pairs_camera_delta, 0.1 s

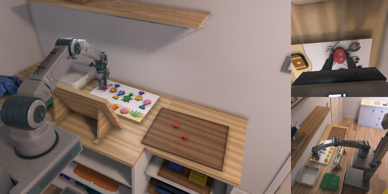R -296 -76 1474, -2 80 60, 45 -53 72, 39. Base. Camera 861, 2 -80 -59

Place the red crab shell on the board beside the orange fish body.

position x=+0 y=+2 z=+2 rotation rx=-0.1 ry=+0.1 rz=-0.1 grip=-10 | base forward=+0 left=+0 turn_left=+0.0
